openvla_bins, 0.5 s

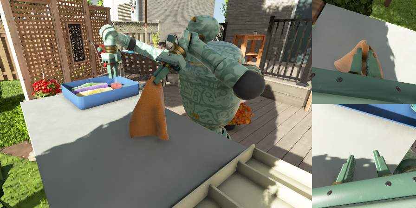R -232 -157 983, 1 93 37, 36 -35 86, 40. L -4 -89 670, -63 75 -20, -64 -35 69, 10. Base. Camera 1232, 1 -92 -39

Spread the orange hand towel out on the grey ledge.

128 128 128 128 128 128 92 100 154 178 149 135 119 14 128 128 128
